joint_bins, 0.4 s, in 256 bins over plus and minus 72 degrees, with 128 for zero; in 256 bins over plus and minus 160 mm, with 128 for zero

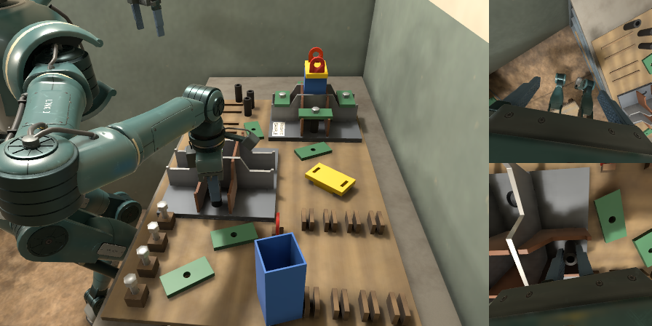R joints 88 119 -100 139 -98 82 -121, 202 -427 63, 0 0 -100, -63 -77 0, 22. L joints 113 33 -88 104 -68 99 -107, 404 102 266, 0 0 -100, 0 -100 0, 110. Torso joints 321. Base. Camera -110 -890 549, 52 61 -60, 73 -68 -5

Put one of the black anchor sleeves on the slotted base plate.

128 128 127 128 128 128 128 1 128 128 128 128 128 128 128 255 127 128 128 128
